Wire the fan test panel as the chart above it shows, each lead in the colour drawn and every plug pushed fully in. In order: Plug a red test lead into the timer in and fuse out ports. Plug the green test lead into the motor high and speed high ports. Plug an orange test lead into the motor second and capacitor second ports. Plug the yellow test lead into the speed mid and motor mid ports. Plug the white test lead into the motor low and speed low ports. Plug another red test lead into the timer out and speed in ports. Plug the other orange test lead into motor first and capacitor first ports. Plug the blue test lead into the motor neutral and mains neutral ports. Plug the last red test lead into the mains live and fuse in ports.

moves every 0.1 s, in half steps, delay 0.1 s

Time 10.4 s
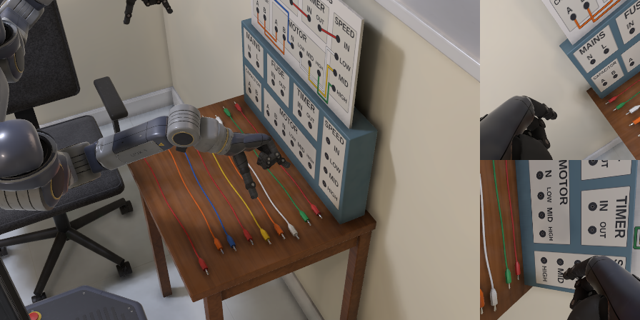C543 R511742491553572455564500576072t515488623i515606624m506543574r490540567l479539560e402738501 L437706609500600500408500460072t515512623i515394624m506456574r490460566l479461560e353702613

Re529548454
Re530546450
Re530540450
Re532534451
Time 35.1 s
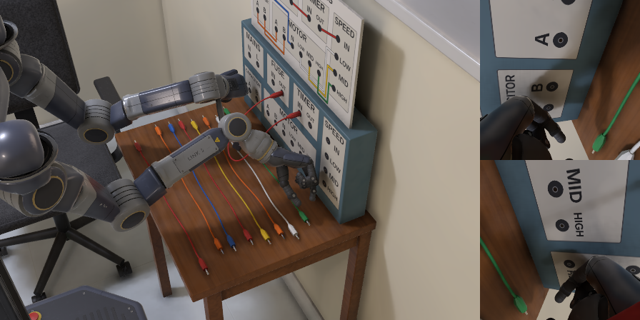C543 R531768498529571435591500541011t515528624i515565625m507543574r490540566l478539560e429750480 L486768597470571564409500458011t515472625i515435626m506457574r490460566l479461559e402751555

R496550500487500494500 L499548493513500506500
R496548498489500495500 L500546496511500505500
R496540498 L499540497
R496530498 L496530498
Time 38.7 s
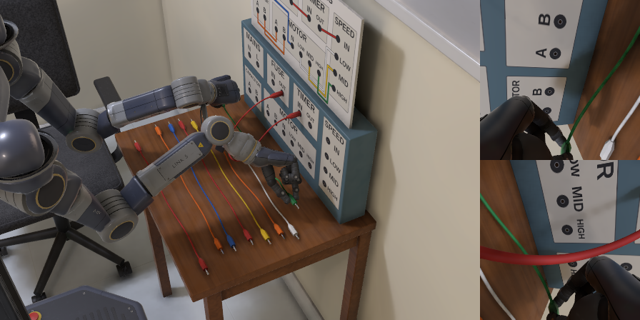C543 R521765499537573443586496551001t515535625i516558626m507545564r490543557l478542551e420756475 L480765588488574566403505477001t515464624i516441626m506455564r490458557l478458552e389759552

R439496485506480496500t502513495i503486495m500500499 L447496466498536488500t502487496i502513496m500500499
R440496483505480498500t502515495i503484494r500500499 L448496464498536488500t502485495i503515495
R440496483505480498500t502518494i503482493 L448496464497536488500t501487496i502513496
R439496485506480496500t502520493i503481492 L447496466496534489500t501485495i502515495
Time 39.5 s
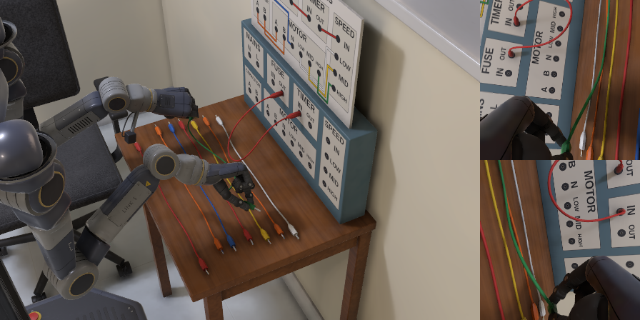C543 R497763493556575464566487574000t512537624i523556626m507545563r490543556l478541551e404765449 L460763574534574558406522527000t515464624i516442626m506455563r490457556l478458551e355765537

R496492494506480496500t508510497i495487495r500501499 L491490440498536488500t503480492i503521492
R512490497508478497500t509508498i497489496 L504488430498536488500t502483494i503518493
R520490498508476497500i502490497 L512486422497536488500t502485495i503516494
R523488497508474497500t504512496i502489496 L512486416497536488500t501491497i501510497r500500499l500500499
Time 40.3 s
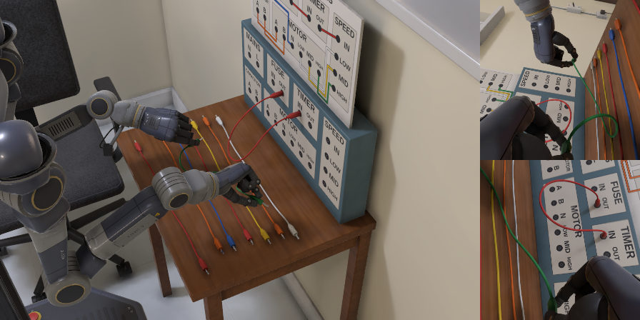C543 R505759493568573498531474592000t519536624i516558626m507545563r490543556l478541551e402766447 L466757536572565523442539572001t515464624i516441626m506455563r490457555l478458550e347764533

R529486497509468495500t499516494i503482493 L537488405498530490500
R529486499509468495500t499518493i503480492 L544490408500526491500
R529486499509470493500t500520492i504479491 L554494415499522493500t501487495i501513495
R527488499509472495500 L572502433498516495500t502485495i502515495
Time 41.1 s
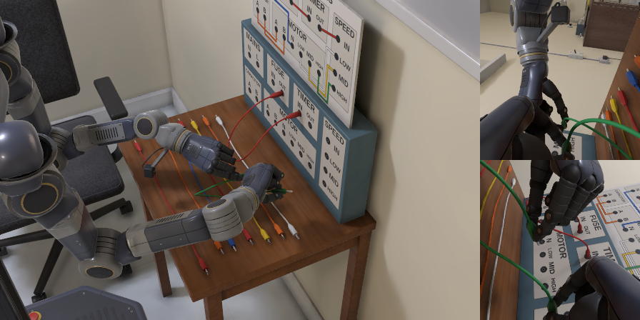C543 R517755495566566535490462592000t517536624i517558626m507545563r490543556l478541551e419762458 L495757509580559503465543583000t515464624i516442626m506455563r490457555l478458550e374764545

R528512506509466493500t500511497i501490497 L583502534
R530516511509470495500 L574502534i496519491
R532518516506478496500 L567506531t509481493i495519492
R534520521503486497500 L560514524t512482493
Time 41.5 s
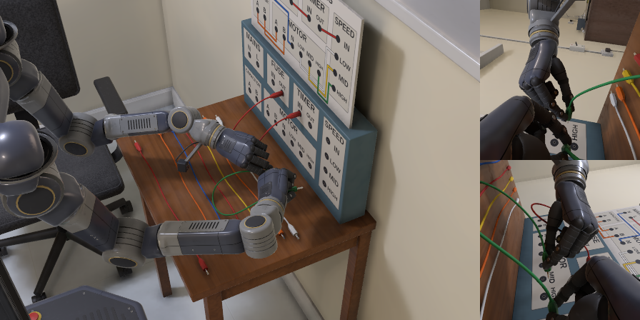C543 R524758498557560556465456583001t516536625i516558626m507545563r490543556l478541551e435756461 L515759515581559502466544583000t509462623i517442626m506455563r490457555l478458550e393757553

R537522525 L551520518t508481493
R536520527i502488496 L542520514
R529518523t500511496 L535516511
R517510512t500513495i502486495 L521508507t502482494i503519493
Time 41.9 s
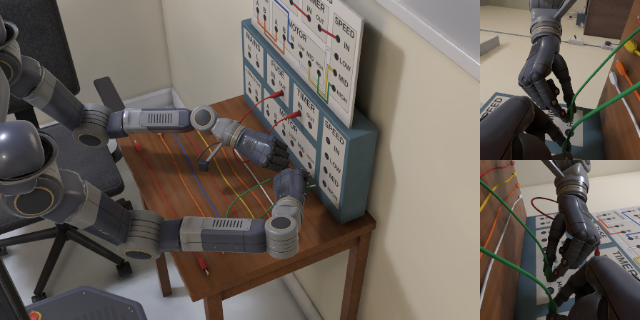C543 R532763503556560558463456582001t516536625i516558626m507545563r490543556l478541551e441752462 L525763518581559502466544583000t515463624i516442626m506455563r490457555l478458550e400753554

Rt501511496i502488496 Lt501488496i502513495
Rt501510497i502489497 L496498500t501490497i502511496
hold
hold
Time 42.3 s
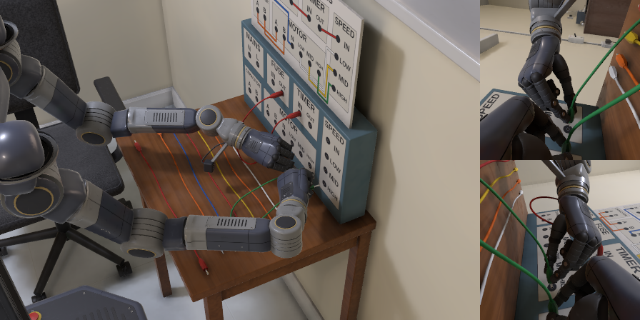C543 R533764504556560557463456582001t516536624i516558626m507545563r490543556l478541551e443751462 L527764519581559503466544583000t514464625i516442626m506455563r490457555l478458550e402751554

Ri501489496
R499500502
hold
hold
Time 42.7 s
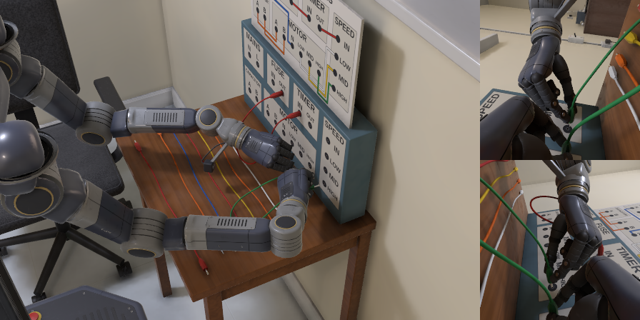C543 R533764504556560557463456582001t516535625i516557626m507545563r490543556l478541551e443751462 L527764519581559503465544583001t514464625i516442626m506455563r490457555l478458550e402751554

R497498501
hold
hold
R497498501502496496500 L497500501495498496500
R499498502502492494500 L497500501492496492500
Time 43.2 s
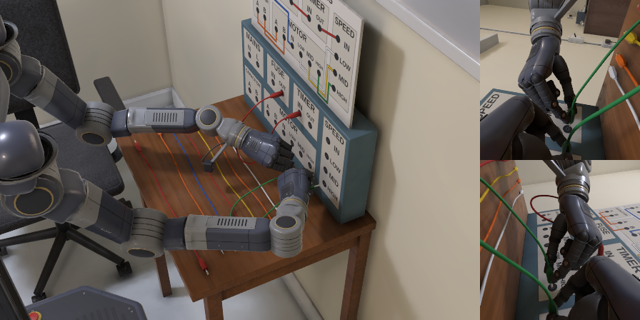C543 R533764504556559558462456581001t516535625i516557626m507545563r490543556l478541551e443751462 L527764519581558502466545582001t514464625i516442626m506455563r490457555l478458550e402752554

R500498500502490496500 L497500501494494493500
R500496500502492496500 L497498501494494493500
hold
R497498501
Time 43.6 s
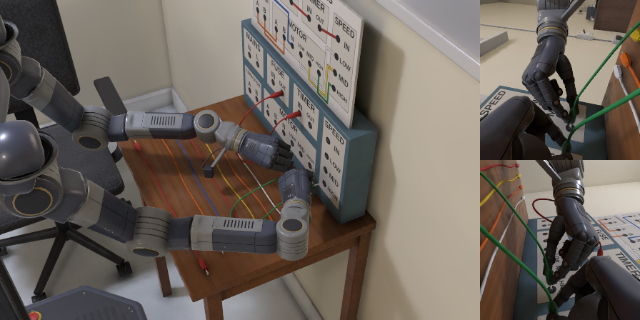C543 R534764504555557562457456579001t516535625i516557626m507545563r490543556l478541551e446749461 L527764519584555503465550579001t514464625i516442626m506455563r490457555l478458550e400753552

hold
L497498501
hold
L497498501
R503498499500498500500 L502498505507500503500
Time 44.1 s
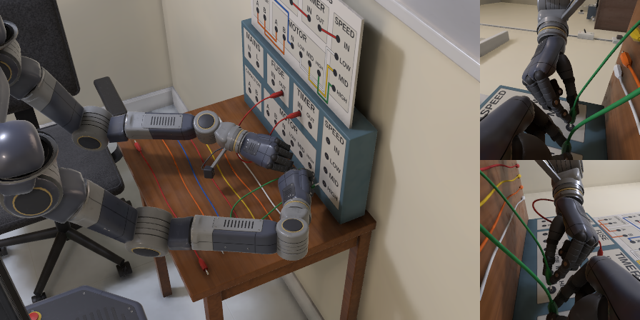C543 R534764504555557562457456579001t516535625i516557626m507545563r490543556l478541551e446749461 L527764519584554503465550579001t514464625i516442626m506455563r490457555l478458550e400753552

R509500500 L505496509513500506500
R512500498 L506496511509500504500
R512498498 L506498511
R507498499 L505498509
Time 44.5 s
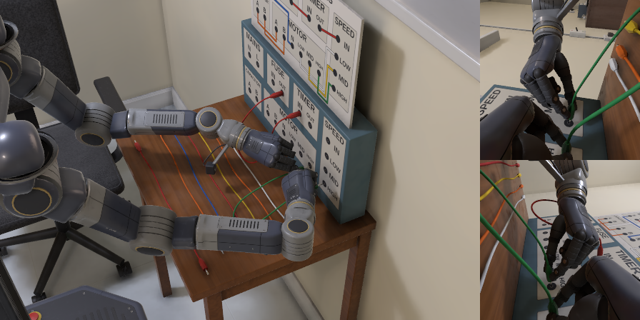C543 R536764504554557562456456578001t516535625i516557626m507545563r490543556l478541551e449747461 L529764522582557506464544582001t514464625i516442626m506455563r490457555l478458550e402751554

R504498502 L502498505
R502498501 L501498503
R501498503
R501498503 L501498503
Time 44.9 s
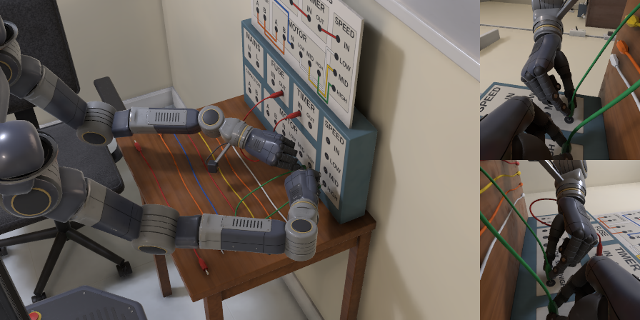C543 R537764504554557562456456578001t516535625i516557626m507545563r490543556l478541551e450746460 L529764522582557506464544582001t514464625i516442626m506455563r490457555l478458550e403751554

R501498503t500511497i502490497 L501498503
R501498503 L504498502t503488496i502512496
R503498503t500512496i502489496 L504498502t503486495i502514495
R503498503t500514495i502487495 L503496503t502484495i502515495
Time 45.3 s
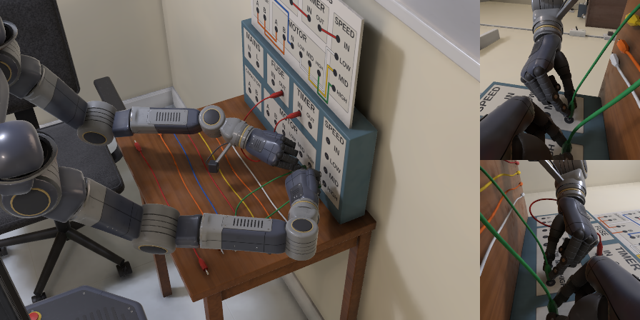C543 R538764505554557562456456578001t516535625i516558626m507545563r490543556l478541551e450746460 L530764522582557506464544582001t515464625i516442626m506455563r490457555l478458550e404750554

R503498503t500516494i502485494 L504498506t502482494i503517494
R505498504t500517494i502483494 Lt502480493i504519493
R505498504t500519493i503480493 L504498506t502479492i504522491
R507498505501500498500t501521492i504479491 L507498505t501479492
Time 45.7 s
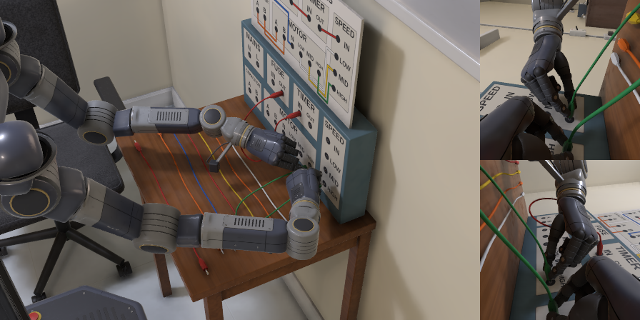C543 R538764505554557562456456578000t516536624i516558626m507545563r490543556l478541551e451746460 L530764522582557506464544582000t516463624i519442626m506455563r490457555l478458550e404750554

R505500504i504478491 L507498505
R506500502t501520492 L504500506t502479492
R506500502i503479491 L505500509
R507500505 L507500509
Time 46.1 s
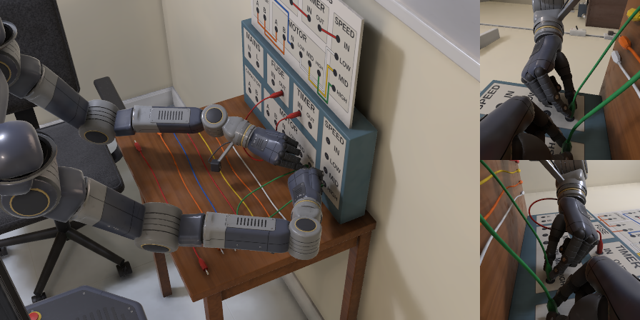C543 R539764505554556563456456578000t516536624i518557626m507545563r490543556l478541551e452745460 L531764523582557506464544582000t515463624i516442626m506455563r490457555l478458550e405750553

R508500506 L509500510
R510498507 L509500510
R510498507 L511498509
R512500507 L512498512
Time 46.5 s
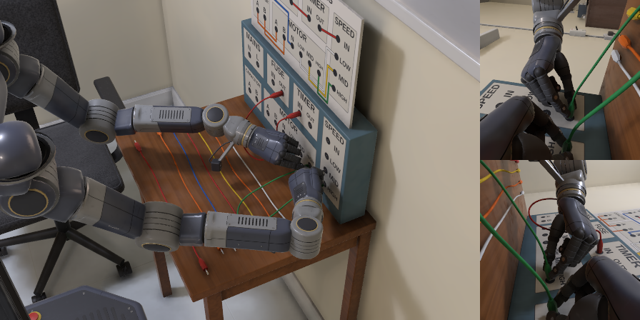C543 R540764506554556563455456578000t517537624i516558626m507545563r490543556l478541551e453744460 L531764523582557505464544582000t516463624i516442626m506455563r490457555l478458550e406749553

L512500514
R513502506 L511502516
R515502505 L513502516501496498500
R515500506t498519493 L513500514
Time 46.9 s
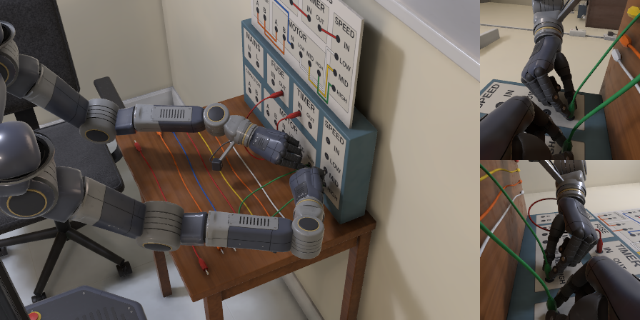C543 R540764506553556563455456578000t518537624i516558626m507545563r490543556l478541551e453743460 L532764523582557505464544582000t516463624i516442626m506455563r490457555l478458550e406748553

R511500509 L512500512
hold
hold
hold
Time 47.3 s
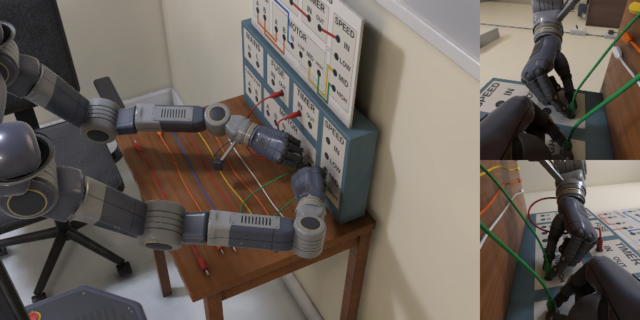C543 R541764506554556563455456578000t518537624i516558626m507545563r490543556l478541551e454742460 L533764524582556506464544582000t516463624i516442626m506455563r490457555l478458550e407748553

Rt497519492
hold
Rt497516494i503482493 Lt500483494i503518493
R507500505t499506498i501493498 L506500511t500494498i501507498
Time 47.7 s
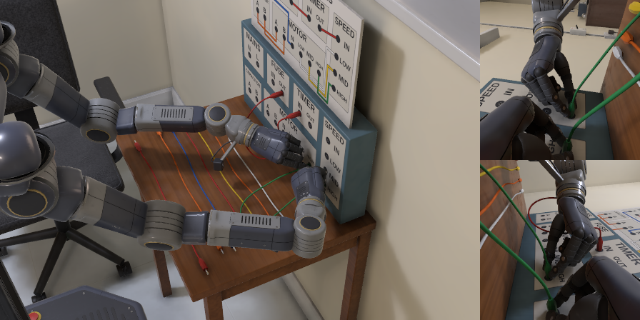C543 R541764506554556563455456578000t518537624i516558626m507545563r490543556l478541551e454742460 L533764524582556506464544582000t516463625i516442626m506455563r490457555l478458550e407748553

R503500503t500499500i500501500 L502500510t500501500i500499500
R491502500500506500500t500498500i500502500 L495502502500498500500t500502500i499498500
R477504497499510502500t500497500i500502499 L482504492499500502500t499504500i499498499
R466504494497510501500t500496500i499503499 L470504485t500505500i500498499
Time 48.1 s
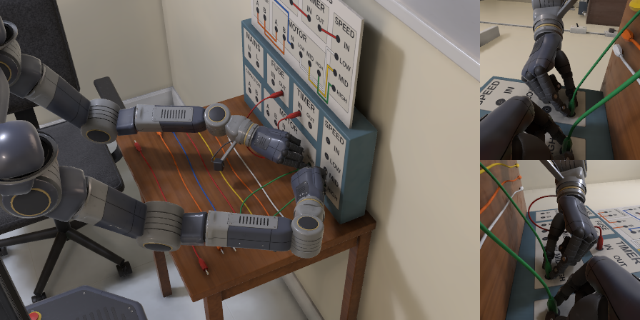C543 R540765506556557560459456580004t517534624i516561626m507545563r490543556l478541551e450746461 L532765524582557506463544582004t516465625i516437626m506455563r490457555l478458550e405749554

R464498489499510502500t499495500i499505499m500498503r500499502l500499501 L469500482499500502500t499505500i499498499m500500502r500501502l500501501
R475498491i499504500m500499507r500498506l501498505 L478496486m500501507r500502506l501502505
R490500498500502500500t498498500i500501500m500501506r500498504l501499504 Li499499500m500501505r500501505l501501504
Ri500499500m500500503r500499506 Lm500502505r500501507l501501506
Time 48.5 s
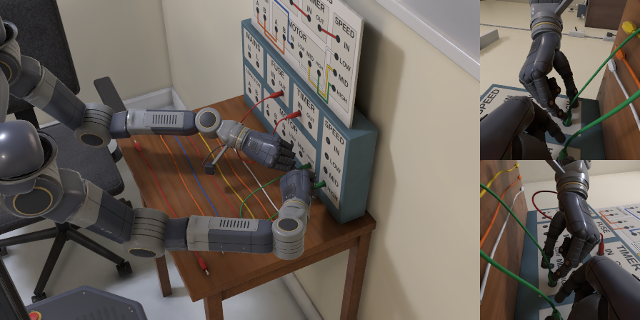C543 R535765504558558557463456582010t516530624i515565625m507544569r490541560l478540555e444751462 L527765521582558506463544582009t516470624i515435626m506456568r490459560l478460554e402752553

Rm499500502r500499505l500500502 Li500501500m500502504
Rm499500502r500499505 Lr500501504l501501504
Rr500500502l500500502 Lt499496500i500504500m500499504r500500502
Rm500500502r500500501l500500502 L497498501500502500500t499495500i500506500
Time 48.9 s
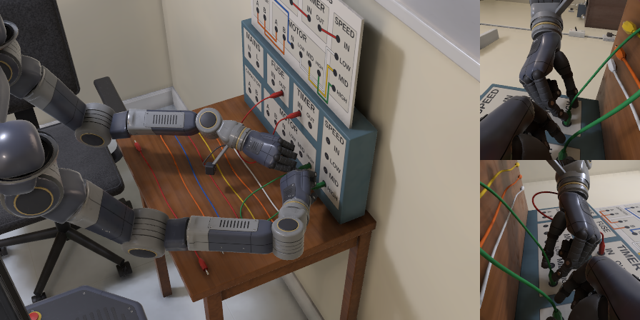C543 R535765504558558557463456582010t516530624i515564625m506544571r490540565l478540557e444751462 L528765521582558506463544582007t515469625i515436626m507458572r490460565l479461559e402752553

Rm500500502 Lt500495500i501506500r500500501
Rm500500502 Lt500495500i501506500
Rm500500502l501500501 Lt500495500i501506500
Rm500500502 Lt500495500i501506500
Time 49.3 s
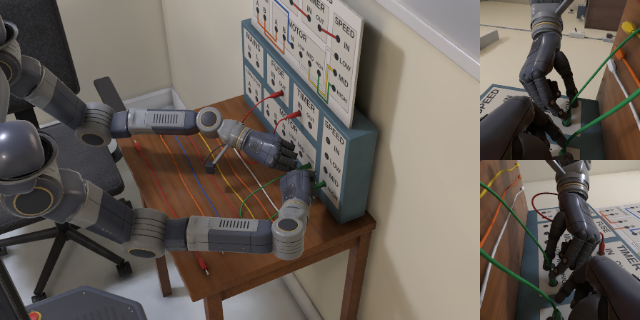C543 R535765504558558557463456582010t516530624i515564625m506544573r490540566l478540558e444751462 L528765521581558505463544582000t515464625i516443626m507457574r490460566l479461559e402752553

Lt500495500i500503500
Rl500499501 L499498502t500496499i500506498
L503498503t501488496i502514495m500500498r500500498l500500499
L506496507t502481493i504520492m500500497r500500497l500500497
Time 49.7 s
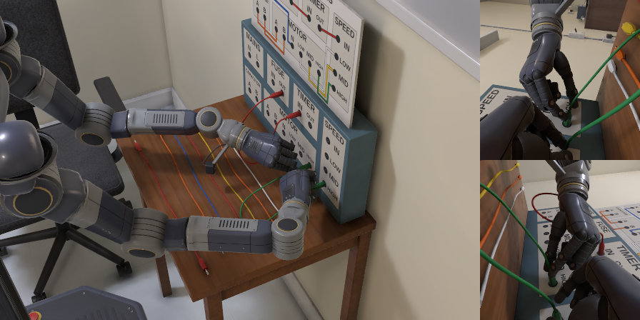C543 R535765504558558557463456582009t516530624i515564625m506544574r490540566l478539560e444751462 L528765521581558505464544582000t515462625i516447626m507457573r490460566l479461559e402751553

L509496510t502476490i504523490m500500497
L509496515t502474490i504522490m500500497r500500497l501499497
L510494517m500500497r500500497
L512494518m500500497l501499498
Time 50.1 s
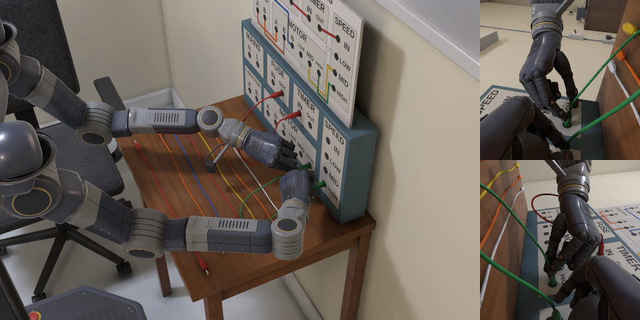C543 R535765504558558557463456582009t515530624i515564625m506544574r490540566l478539560e444751462 L528764521581558504464544583000t516461625i517448626m507457569r490460562l479460555e403751554

L513492521m500500497r500500497l500500498
L515492520
L518490519m500500497r500499497l500500498
L518492519
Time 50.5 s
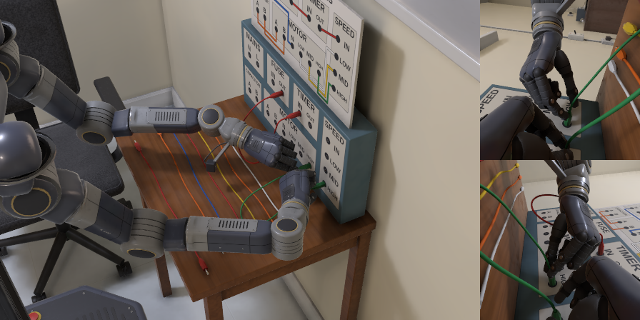C543 R535764504558558557463456582009t516530624i515564625m506544574r490540566l478539560e444751462 L528764521581559504465544583000t516461625i518448626m507457566r490460559l479460553e404750554

L520494519
L520492524m500499498r500499498l500499499
L519492528
L519490528
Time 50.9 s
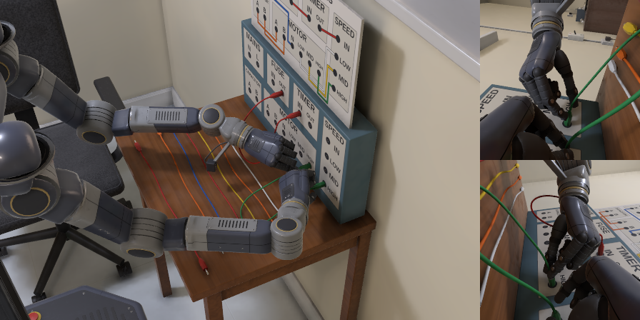C543 R535764504558558557463456582009t516530624i515564625m506544574r490540566l478539560e444750462 L528764521581559503465544583000t517461625i518447626m507456564r490458557l479459552e404750554

L521490527i503524489m500499499r499499499l500499499
L521488527
hold
hold
R503502503t500499500i500501500 L515492520r500499500
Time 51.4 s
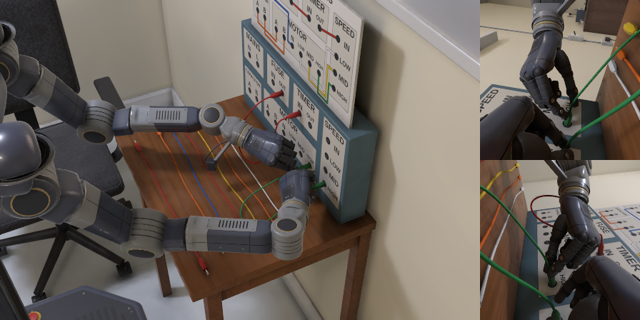C543 R535764504558558557463456582009t516530624i515564625m506544574r490540566l478539560e444750462 L528764521581559503465543583000t517461625i518447626m507455562r490458556l478458551e404750554

R507500505 L510496513t500483494i502517493m500501502r500500502l500501501
R506498502 L503496508t499498498i500501498m500501506r500501504l500501503
R499494497 L494494504t497509499i497489500m500502508r500502508l501503506
R486478483 L478480501t496512499i495487499m500501508r500501505l501501505
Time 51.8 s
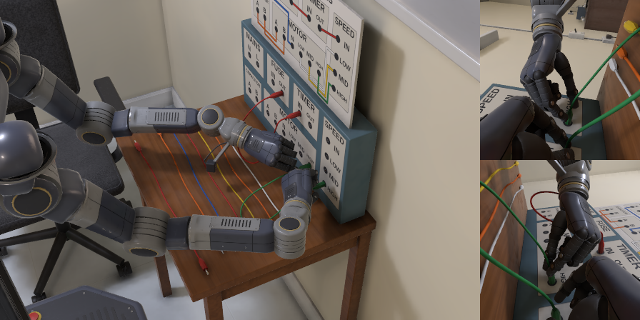C543 R536764504558558557463456582011t515529624i515565625m506544574r490540566l478539560e445750462 L528764521581558505464544582000t517462624i518444626m507457568r490459560l478460554e403751554

R470462469 L458462501t497512500i497488499m500500506
R452460464 L440460492t499505500i498495499r500500502l500500502
R442470464 L431470483i499500500l500501502
R434482465 L428482475r500500502l500500502
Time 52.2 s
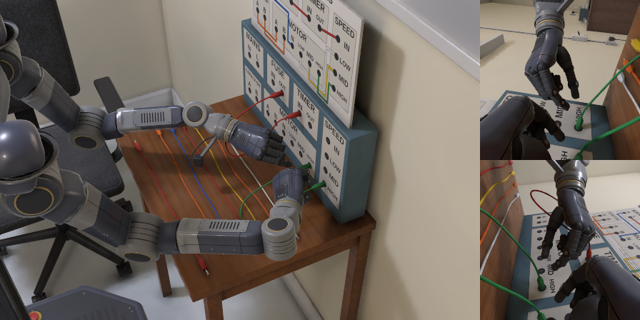C543 R529758498558558557463456582011t515529624i515565625m506544574r490540566l478539560e441753461 L519758520582558505464544582013t514472624i515433625m507457574r490459564l478461558e397755554

R431490468e452526495 L428490471
R439494474 L439494474r500501501l501500501
R455496483 L454496480r500501501
R475498492 L476498490
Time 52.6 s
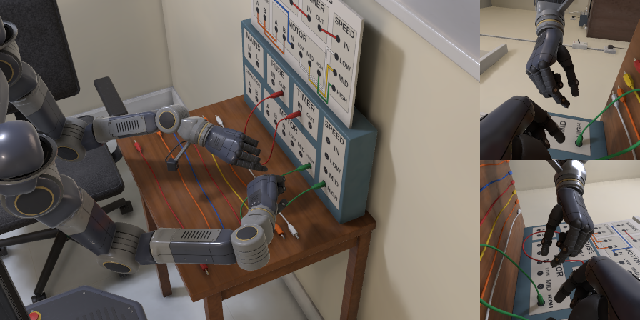C543 R515756491558558557463456582011t515529624i515565625m506544574r490540566l478539560e430759459 L505755515582558506463544582012t515472624i515434625m507457574r490459566l479461559e385761550

hold
hold
hold
hold
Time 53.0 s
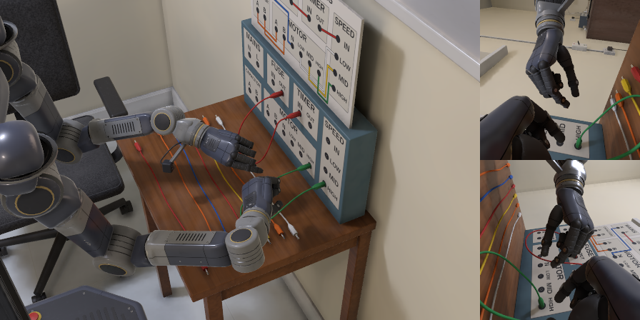C543 R514756490558558557463456582011t515529624i515565625m506544574r490540566l478539560e428760458 L503756514581558505463544582012t515472624i515434625m507457574r490460566l479461560e382762550

hold
hold
hold
hold
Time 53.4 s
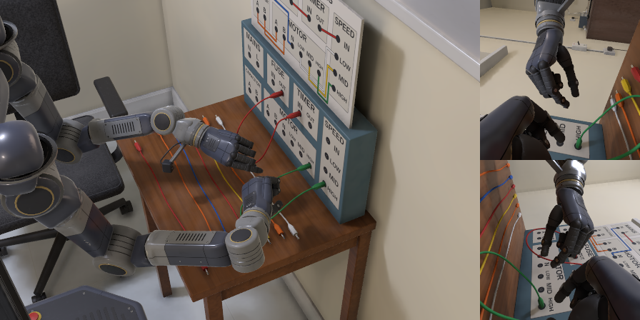C543 R514756490558558557463456582011t515529624i515565625m506544574r490540566l478539560e428760458 L503756514581558505464544582012t515472624i515434625m507457574r490460566l479461560e382762550

hold
R496498498500502500500 L496498498500498500500
R492496499497508501500 L488496493501492503500
R486494498495516502500 L479494489502484505500
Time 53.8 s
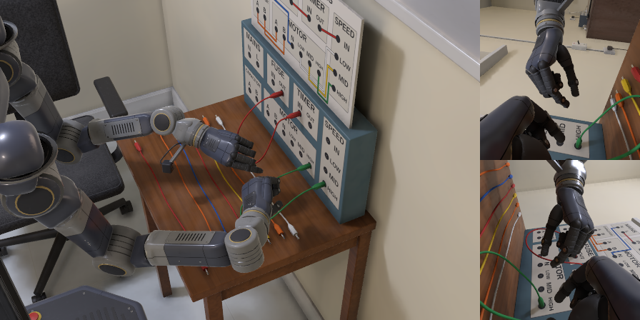C543 R514755490559558556464456583011t515529624i515565625m506544574r490540566l478539560e428760458 L503755514581558507462544582012t515472624i515434625m507457574r490460566l479461560e382762549

R480494496493526506500 L470492485500476509500
R476492494491532505500 L463490480502470512500
R476490496491534505500 L461490479502466510500
R477490497491534507500 L461490485502466510500
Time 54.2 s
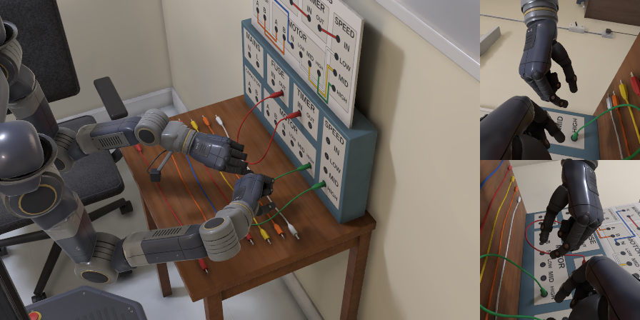C543 R510754488566563540484461590011t515529624i515565625m506544574r490540566l478539560e418763456 L496754510574564522445539573012t515472624i515435625m507457574r490460566l479461560e379763544

R485496500491534507500 L452490501502466510500
R492502503491534505500 L442488518502464512500
R498506504491534505500 L436490538502464512500
R504508506491534507500 L436494553502466512500
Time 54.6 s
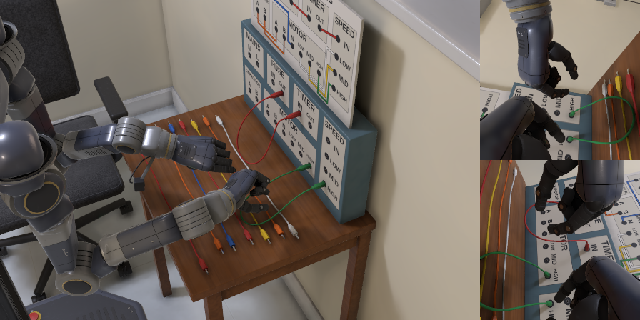C543 R508755487570569517510467594011t515529624i515565625m506544574r490540566l478539560e408765451 L484752512560569540424533556012t515472624i515435625m507457574r490460566l479461560e376764539

R506512507491534507500 L444500563503466512500
R508512508491534505500 L455504568503466512500
R508512506491534507500 L463506571503466512500
R508512506489534506500 L466506573503466512500
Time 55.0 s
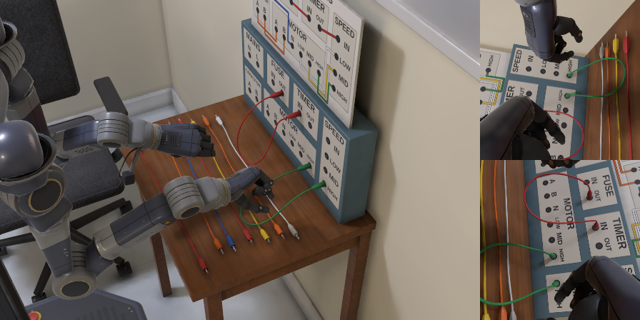C543 R510757488568573494536474590011t515529624i515565625m506544574r490540566l478539560e405766449 L472753527542572554410526535012t515472624i515435625m507457574r490460566l479461560e372765539

R508512506489534506500 L467506571502466512500
R509512504491534505500 L469508572502466512500
R509512504491534505500 L474510576503466512500
R508512506491536507500 L479510578503466512500
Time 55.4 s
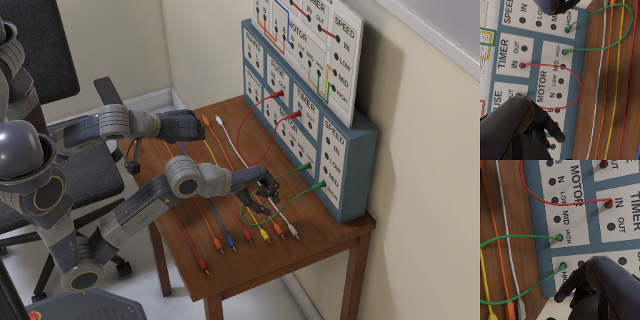C543 R512761488559575469561484577011t515529624i515565625m506544574r490540566l478539560e408765455 L464755545518574564402516508012t515472624i515435625m507457574r490460566l479461560e372765539

R511512505491536507500 L494516585502466512500
R511512505489534506500e515486550 L509520589502468512500
R509512504489532506500 L521524592502468512500
R509510504491532505500 L525526594502470510500
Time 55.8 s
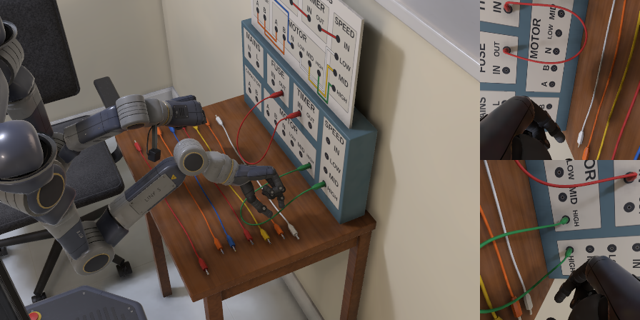C543 R514763489546575452578492562011t515529624i515565625m506544574r490540566l478539560e411763462 L464759562497575567401508486012t515472624i515435625m507457574r490460566l479461560e376764540

R510510502491532505500 L528526593502470510500
R508510501491528505500 L526524585503472508500
R506508502494522504500 L521518568502478505500
R504504502497516503500 L514512548502486505500
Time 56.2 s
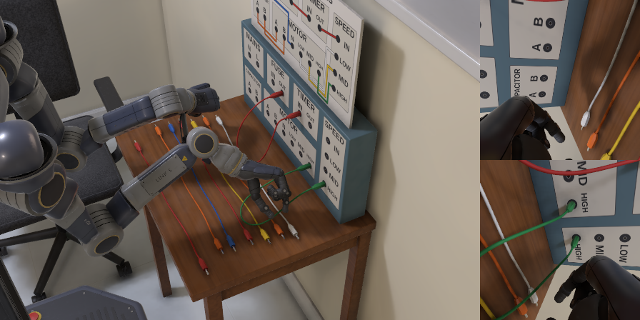C543 R516766489529572438591499542011t515529624i515565625m506544574r490540566l478539560e416758473 L469765584475573564407501463012t515472624i515435625m507457574r490460566l479461560e388761542

R501502498497508501500 L508506523501494503500
R499500497
hold
hold
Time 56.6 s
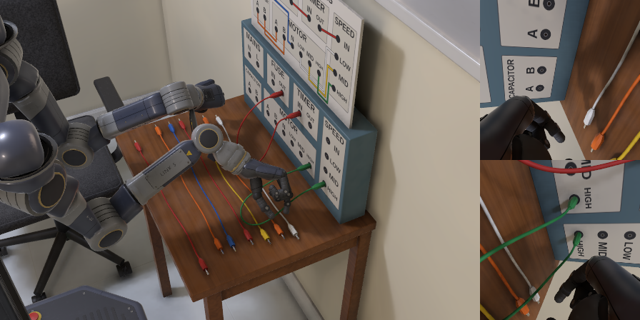C543 R516766489527572436592500538011t515529624i515565625m506544574r490540566l478539560e417757475 L470766587472572564408500460012t515472624i515435625m507457574r490460566l479461560e390760543

R499520497494500498500 L500522500508502501500
R497542497487498494500 L500544500514502504500
R495548496487498494500 L501550498513502506500
R497544497491498496500 L501546498509502504500
